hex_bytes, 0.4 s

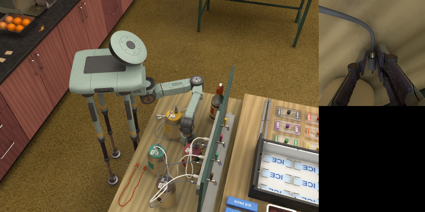R 126 1799 1213, 5 99 -9, 87 0 50, 19. Base. Camera 1822, -3 75 67, 100 4 0

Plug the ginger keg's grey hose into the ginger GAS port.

80180080480B8017FEFFF800800800
